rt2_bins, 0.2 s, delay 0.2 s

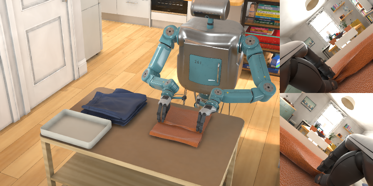R 677 -74 832, 58 5 -81, 81 0 58, 2, tips 15 30 124, 21 46 124, 4 48 125. L 679 126 832, 59 -6 -81, -81 0 -59, 1, tips 15 -32 124, 21 -48 125, 5 -48 126. Base. Camera 2146 480 1829, -80 -37 -47, -42 91 0

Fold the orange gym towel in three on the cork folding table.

0 126 128 128 128 128 128 192 128 120 129 128 141 129 128 138 128 126 128 128 128 128 128 196 127 137 129 128 117 128 128 117 128 128 128 128
